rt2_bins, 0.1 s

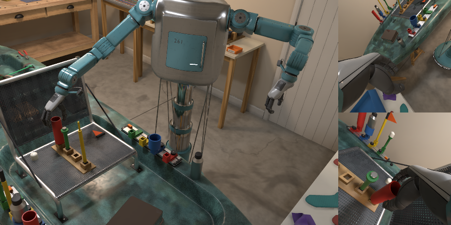R 541 -524 156, 2 4 -100, 87 -50 0, 64, tips 15 7 124, 23 86 125, 6 86 125. L 364 459 336, -24 20 -95, -73 61 31, 40, tips 15 -19 124, 24 -74 125, 6 -74 126. Base. Camera 1637 217 1066, -82 -15 -55, -22 97 6

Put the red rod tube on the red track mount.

0 128 128 128 128 128 128 105 128 132 128 129 123 128 128 125 128 128 128 128 128 128 128 149 128 128 128 128 128 128 128 128 128 128 128 128
